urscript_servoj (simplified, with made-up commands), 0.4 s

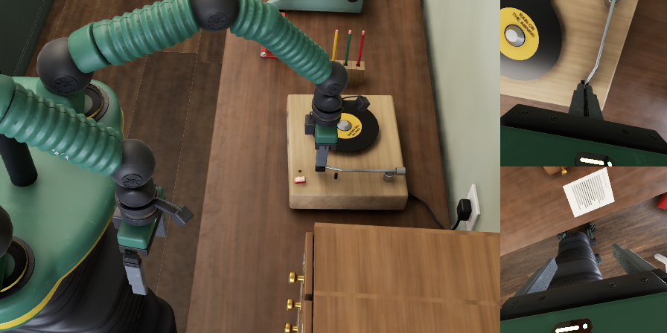R joints -18 -5 2 138 0 47 20, 306 -109 338, 0 0 -100, 0 -100 0, 110. L joints 19 62 1 75 -1 43 -8, 562 363 123, 0 0 -100, 17 -99 0, 4. Torso joints 755. Camera 613 -745 1417, -13 63 -77, 98 20 0
right: servoj([-0.3135, -0.0830, 0.0303, 2.4118, 0.0020, 0.8130, 0.3421])
right: rq_move(0)
left: servoj([0.3277, 1.0825, 0.0140, 1.3153, -0.0184, 0.7443, -0.1405])
left: rq_move(246)
set_torso([0.755])

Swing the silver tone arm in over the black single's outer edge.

right: servoj([-0.3129, -0.0830, 0.0294, 2.4121, 0.0024, 0.8126, 0.3405])
left: servoj([0.4215, 1.1206, 0.0673, 1.2324, -0.0845, 0.7905, -0.3902])
left: rq_move(255)
